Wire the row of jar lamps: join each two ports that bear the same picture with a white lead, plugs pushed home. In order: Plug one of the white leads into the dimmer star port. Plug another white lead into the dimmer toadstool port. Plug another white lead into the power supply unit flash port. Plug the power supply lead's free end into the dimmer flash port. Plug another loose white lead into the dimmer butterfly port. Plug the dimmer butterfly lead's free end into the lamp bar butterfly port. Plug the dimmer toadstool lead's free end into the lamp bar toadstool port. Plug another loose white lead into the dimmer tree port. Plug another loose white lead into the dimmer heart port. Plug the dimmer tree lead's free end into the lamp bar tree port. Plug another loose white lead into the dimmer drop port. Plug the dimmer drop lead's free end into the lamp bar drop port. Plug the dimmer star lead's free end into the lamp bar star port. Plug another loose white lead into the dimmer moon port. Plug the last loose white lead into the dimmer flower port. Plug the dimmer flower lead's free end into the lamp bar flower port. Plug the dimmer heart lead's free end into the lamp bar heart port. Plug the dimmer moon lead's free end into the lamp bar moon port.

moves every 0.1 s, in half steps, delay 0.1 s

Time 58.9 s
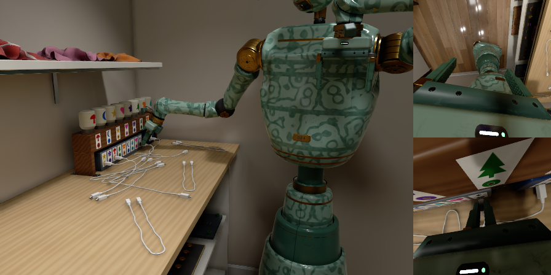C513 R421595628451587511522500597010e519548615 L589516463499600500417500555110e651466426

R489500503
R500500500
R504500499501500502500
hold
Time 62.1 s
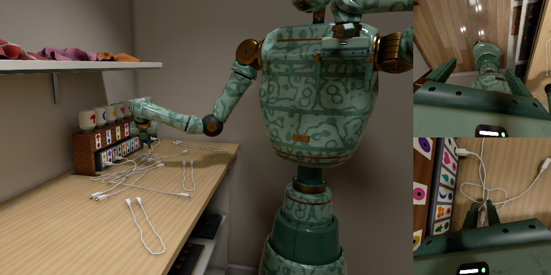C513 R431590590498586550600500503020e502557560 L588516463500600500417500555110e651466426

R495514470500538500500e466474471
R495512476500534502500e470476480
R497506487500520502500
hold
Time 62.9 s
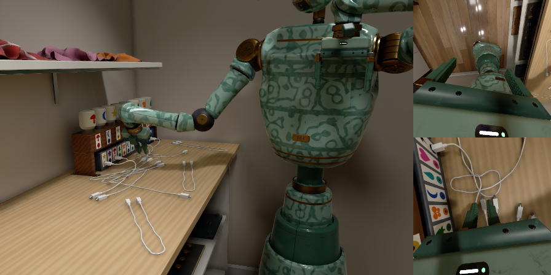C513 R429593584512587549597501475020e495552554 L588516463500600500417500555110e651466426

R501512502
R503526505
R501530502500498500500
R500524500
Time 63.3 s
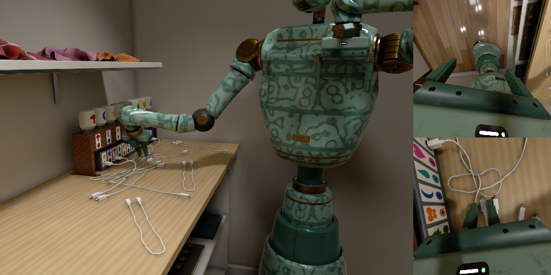C513 R430597585512587549597501476020e496553555 L588516463500600500417500555110e651466426

R500516500
R502512500
hold
R500502500
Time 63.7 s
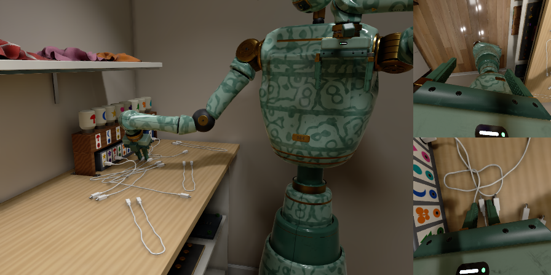C513 R430601584511587549597501476020e496553557 L588516463500600500417500555110e651466426

hold
hold
R500498500500500500479
hold
hold
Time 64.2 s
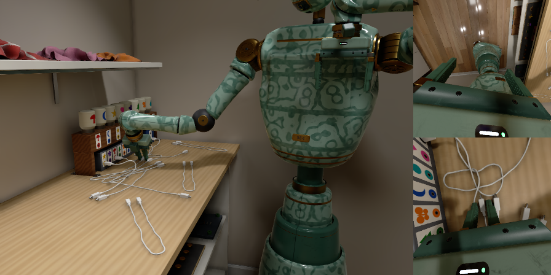C513 R430601584511587549597501476011e496553557 L588516463500600500417500555110e651466426

hold
R500498498
R497492485
R494484472
R493470469
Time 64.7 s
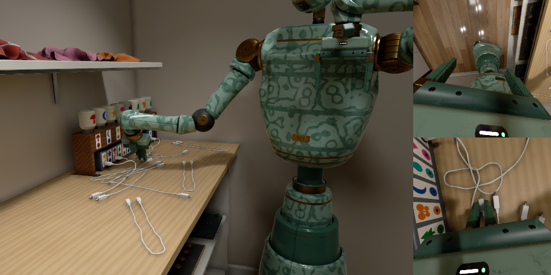C513 R429600582511587549597501476010e496553556 L588516463500600500417500555110e651466426

R494460474500498500500
R499466487500484500500
R502478499500470500500
R502486509500464500500e531528526
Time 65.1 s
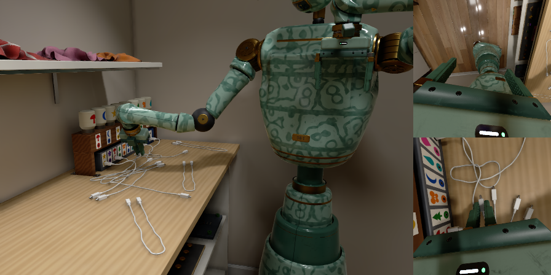C513 R428593578507587549599501484010e496552551 L588516463500600500417500555110e651466426

R502490511500462500500
R500492510502462500500
R500494510502462500500
R498494510500462500500
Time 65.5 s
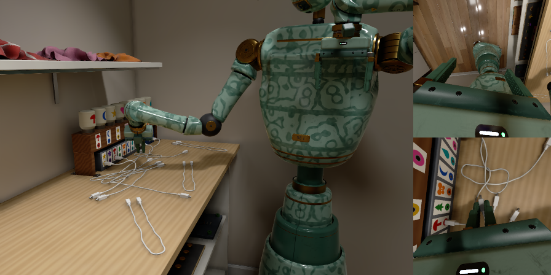C513 R428591580492586550599501513010e502557557 L588516463500600500417500555110e651466426

R495494511500462500500
R493494511500462500500
R491496512500462500500e516508553
R489498512500462500500e514504559
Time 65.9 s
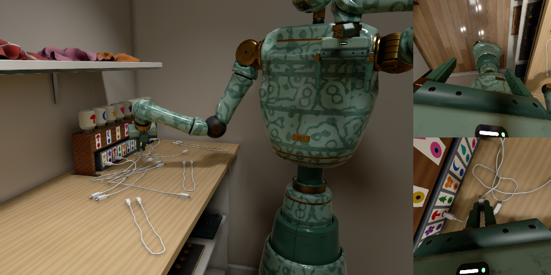C513 R427589582478586546591501541010e508561565 L588516463500600500417500555110e651466426

R489502512500464500500e513502557
R487502511500464500500
R485504511500462500500
R483506512500462500500
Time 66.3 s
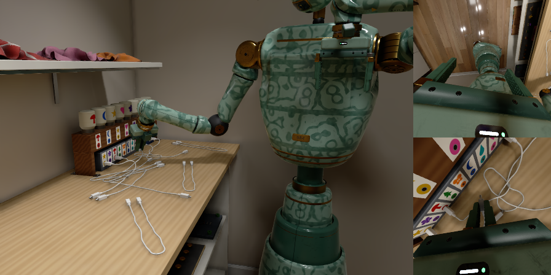C513 R424590584467586539576500565010e510562577 L588516463500600500417500555110e651466426

R485508513498462500500
R483508510498462500500
R481510510500462502500
R479512509500462502500e502478560
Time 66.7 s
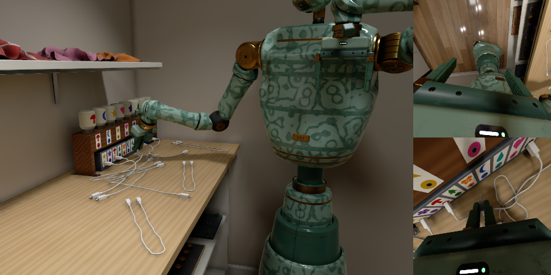C513 R420592586456586526552500586010e512559592 L588516463500600500417500555110e651466426

R479512509500462500500
R482512508500462500500
R484510506500466502500
R491506504500478502500
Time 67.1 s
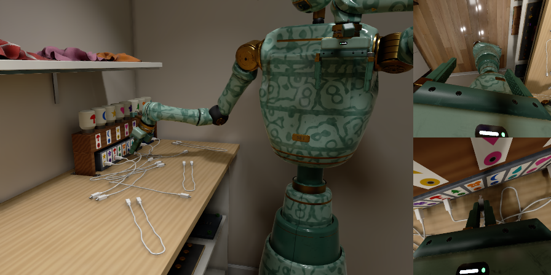C513 R416595588450586513526500596010e512554603 L588516463500600500417500555110e651466426

hold
hold
hold
R494498501
R487500503499500498500
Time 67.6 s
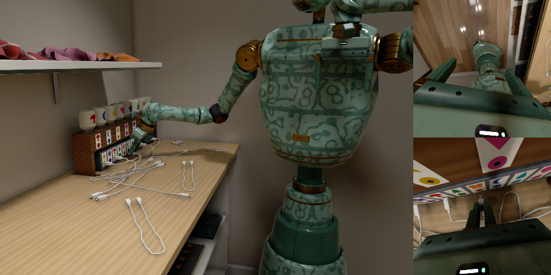C513 R415595588449585512523500597010e512553604 L588516463500600500417500555110e651466426

R485500504
R485500504
R485498503
R485500504
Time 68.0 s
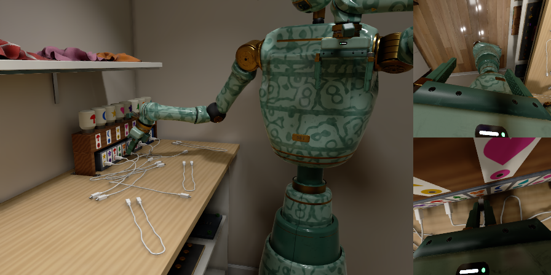C513 R412595589450586511523501597010e509552603 L588516463500600500417500555110e651466426

R480500505501500502500
R478500507
R478500505
R487500503
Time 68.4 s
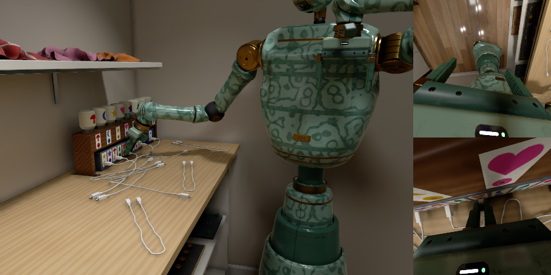C513 R411595589451586511523500597010e507551602 L589516463500600500417500555110e651466426

R496500501
R504500501
R504500499500500502500
hold
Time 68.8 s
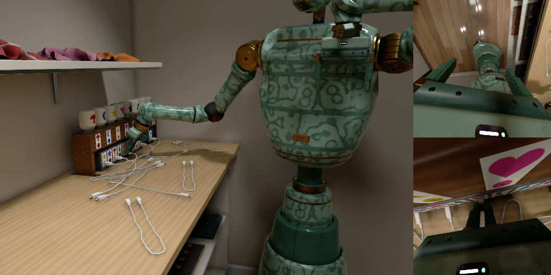C513 R410595589450586511523501597010e508551603 L588516463500600500417500555110e651466426

hold
hold
R504498499500500500510
hold
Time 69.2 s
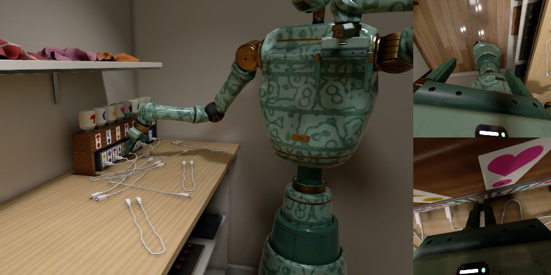C513 R410595589450586511523501597010e508551603 L588516463500600500417500555110e651466426

hold
hold
R502498500
R511478498
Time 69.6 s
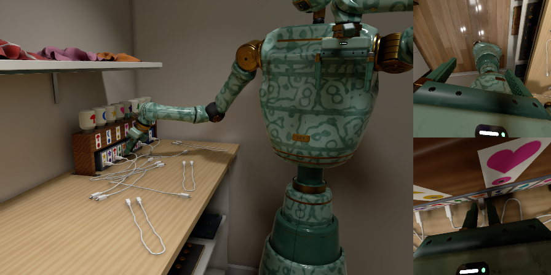C513 R411595589450586511523501597020e508552603 L588516463500600500417500555110e651466426

R522458495500502498500
R528458494500512500500
R528472496500524500500
R525484498500532500500
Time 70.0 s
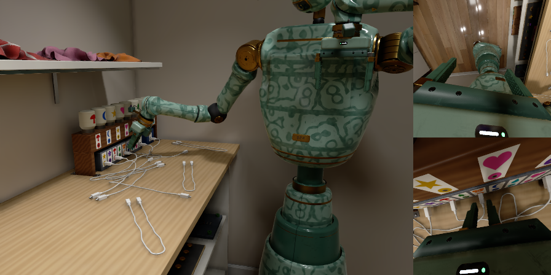C513 R416588588451586514529501596020e510553603 L588516463500600500417500555110e651466426

R524492495500536498500e500518467
R524494495500540498500e497518460
R523496497500540500500
R524498495500538500500
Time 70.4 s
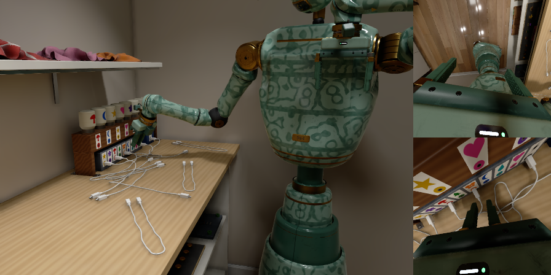C513 R421586587457586527554501584020e511557596 L588516463500600500417500555110e651466426

R524500495500538498500
R524502495500538498500
R524502495500536500500
R522502495500536500500
